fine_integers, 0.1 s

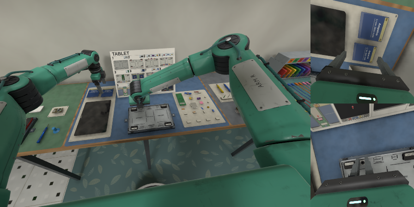R 618 12 24, 34 0 -94, 0 -100 0, 15. L 796 259 64, -1 0 -100, 100 -1 -1, 98. Base. Camera 132 -11 573, 67 -10 -74, -14 -99 0
61817,1166,2360,30941,-47,5427,1543,79649,25853,6436,-22257,-22060,98,9800,0,0,0

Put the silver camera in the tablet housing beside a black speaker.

61845,1239,2128,30944,-45,5430,1343,79648,25866,6436,-22254,-22056,89,9800,1,21,2
